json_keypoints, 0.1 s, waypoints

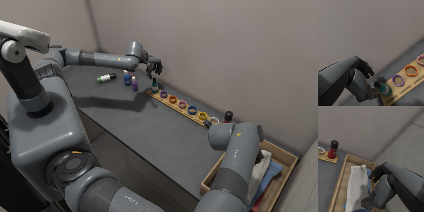R 567 -259 207, -1 -2 -100, 99 -11 -1, 58, tips 17 9 124, 27 84 125, 6 84 125, -16 84 121. L 554 382 137, -1 1 -100, -93 -36 1, 38, tips 17 -19 124, 26 -73 124, 6 -74 125, -15 -74 121. Base. Camera 150 -534 933, 29 63 -72, 89 -46 -4
{"right": {"points": [568.4, -257.0, 326.7, 528.6, -255.1, 207.0, 606.0, -263.7, 206.5], "thumb": [16.7, 9.4, 124.1], "index": [26.9, 83.5, 125.0], "middle": [5.6, 83.9, 124.8], "ring": [-15.9, 83.9, 121.3]}, "left": {"points": [555.2, 380.8, 256.7, 527.1, 371.3, 136.9, 581.1, 392.0, 136.5], "thumb": [17.0, -19.4, 123.6], "index": [26.0, -73.5, 124.5], "middle": [5.6, -74.1, 124.5], "ring": [-15.0, -73.9, 121.2]}, "base": [0.0, 0.0, 0.000]}

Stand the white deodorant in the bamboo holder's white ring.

{"right": {"points": [569.4, -256.7, 326.0, 529.6, -254.8, 206.3, 607.1, -263.4, 205.7], "thumb": [16.8, 9.9, 124.1], "index": [26.9, 83.4, 125.0], "middle": [5.6, 83.7, 124.8], "ring": [-15.9, 83.8, 121.3]}, "left": {"points": [552.2, 384.8, 260.7, 521.8, 373.6, 140.8, 581.1, 396.9, 140.5], "thumb": [17.0, -14.4, 123.6], "index": [26.5, -79.0, 124.5], "middle": [5.6, -79.1, 124.5], "ring": [-15.5, -79.4, 121.2]}, "base": [0.0, 0.0, -0.001]}
